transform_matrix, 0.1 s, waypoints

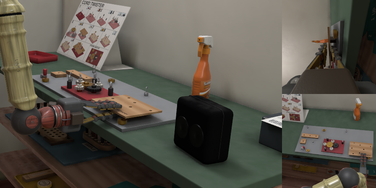R 564 -223 42, 98 17 -2, -3 0 -100, 16. Base. Camera 68 -1362 435, 44 86 -26, 89 -44 7
matrix: 0.173 -0.025 0.985 0.564 -0.985 0.001 0.173 -0.223 -0.005 -1.000 -0.025 0.042; gripper: 0.016
base: 0.000 0.000 0.000

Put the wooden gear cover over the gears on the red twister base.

matrix: 0.178 -0.027 0.984 0.566 -0.984 0.004 0.178 -0.223 -0.009 -1.000 -0.026 0.043; gripper: 0.000
base: -0.001 0.000 0.000
